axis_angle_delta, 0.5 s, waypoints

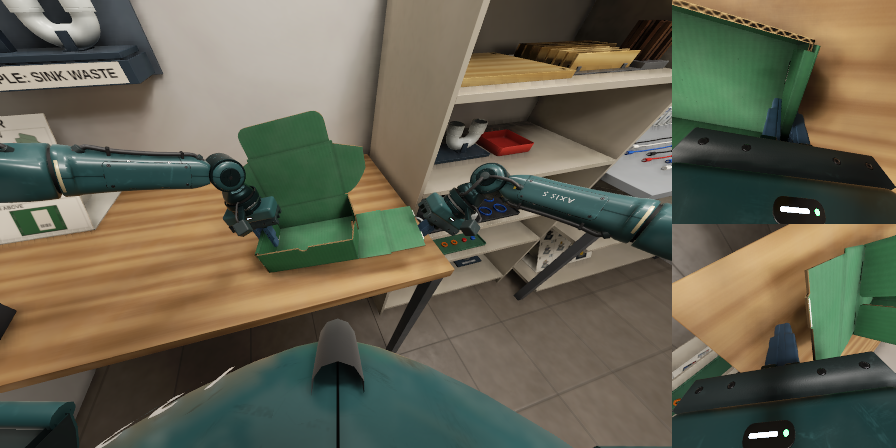R 490 -189 34, -3 59 -81, -5 80 59, 0. L 480 166 28, 1 -23 -97, -3 97 -23, 9. Base. Head 0 45. Camera 110 0 461, 71 0 -71, 1 -100 0

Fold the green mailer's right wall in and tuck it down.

right position: 0.0 2.2 -0.8; rotation: 1.00 0.01 0.00 2.5
left position: 0.0 -0.3 -0.3; rotation: 1.00 0.06 0.01 8.4; gripper: 0.0
base: 0.0 0.0 0.0
